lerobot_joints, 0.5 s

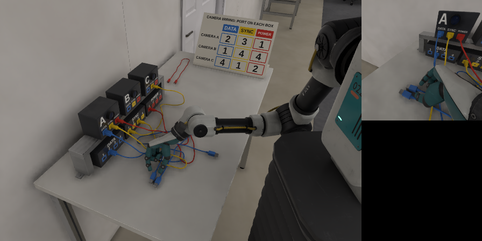R joints -7 23 103 35 -48 30, 463 -275 24, 17 52 -83, 95 -32 0, 11, tips 15 28 124, 15 64 126, 6 44 74, -10 40 66, -21 39 60. Torso joints 452. Base. Camera 398 350 722, -3 -79 -62, -100 3 1
{"j1.pos": -7.1, "j2.pos": 22.7, "j3.pos": 103.2, "j4.pos": 35.3, "j5.pos": -47.6, "j6.pos": 30.4, "grip.pos": 11, "thumb_x.pos": 15.0, "thumb_y.pos": 28.1, "thumb_z.pos": 124.5, "index_x.pos": 15.2, "index_y.pos": 64.4, "index_z.pos": 125.7, "middle_x.pos": 6.2, "middle_y.pos": 43.7, "middle_z.pos": 74.2, "ring_x.pos": -9.8, "ring_y.pos": 40.1, "ring_z.pos": 65.9, "little_x.pos": -21.3, "little_y.pos": 39.2, "little_z.pos": 59.6, "t1.pos": 451.9, "forward.pos": 0.0, "left.pos": 0.0, "turn_left.pos": 0.0}

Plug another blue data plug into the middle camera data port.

{"j1.pos": -6.3, "j2.pos": 20.2, "j3.pos": 101.7, "j4.pos": 33.8, "j5.pos": -47.5, "j6.pos": 29.0, "grip.pos": 12, "thumb_x.pos": 14.8, "thumb_y.pos": 27.9, "thumb_z.pos": 124.3, "index_x.pos": 14.9, "index_y.pos": 65.1, "index_z.pos": 125.8, "middle_x.pos": 5.7, "middle_y.pos": 43.0, "middle_z.pos": 73.6, "ring_x.pos": -9.7, "ring_y.pos": 40.1, "ring_z.pos": 65.5, "little_x.pos": -21.0, "little_y.pos": 39.1, "little_z.pos": 58.8, "t1.pos": 451.9, "forward.pos": -0.1, "left.pos": -0.2, "turn_left.pos": 0.0}
